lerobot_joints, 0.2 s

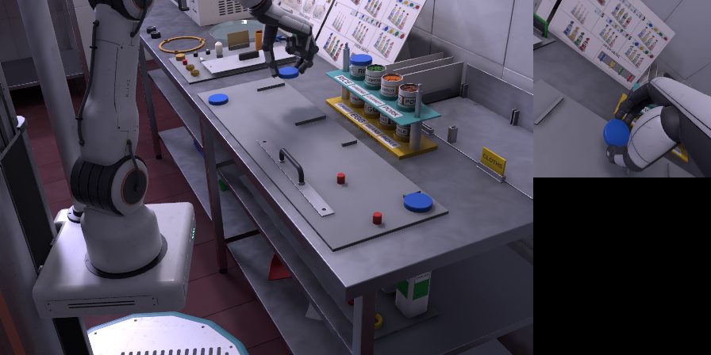R joints -61 15 91 -45 56 39, 432 539 129, -1 0 -100, 92 38 -1, 52, tips 21 29 177, 34 102 178, 9 102 178, -14 59 82, -31 58 74. Torso joints 323. Camera 378 -976 722, -1 85 -53, 100 -2 -5
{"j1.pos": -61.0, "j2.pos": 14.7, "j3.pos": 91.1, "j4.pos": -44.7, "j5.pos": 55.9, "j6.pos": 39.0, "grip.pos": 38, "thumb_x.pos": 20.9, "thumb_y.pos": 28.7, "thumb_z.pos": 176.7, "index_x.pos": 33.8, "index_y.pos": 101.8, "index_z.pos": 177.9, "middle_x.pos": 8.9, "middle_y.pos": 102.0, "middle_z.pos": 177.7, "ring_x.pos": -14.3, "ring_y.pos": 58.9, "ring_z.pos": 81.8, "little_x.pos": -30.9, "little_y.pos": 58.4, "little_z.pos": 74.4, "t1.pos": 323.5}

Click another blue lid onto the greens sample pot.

{"j1.pos": -56.2, "j2.pos": 15.6, "j3.pos": 87.5, "j4.pos": -41.6, "j5.pos": 56.0, "j6.pos": 32.1, "grip.pos": 27, "thumb_x.pos": 21.7, "thumb_y.pos": 36.0, "thumb_z.pos": 176.0, "index_x.pos": 32.9, "index_y.pos": 99.0, "index_z.pos": 178.0, "middle_x.pos": 8.9, "middle_y.pos": 99.3, "middle_z.pos": 176.6, "ring_x.pos": -14.2, "ring_y.pos": 60.3, "ring_z.pos": 81.3, "little_x.pos": -30.1, "little_y.pos": 58.4, "little_z.pos": 74.6, "t1.pos": 323.5}
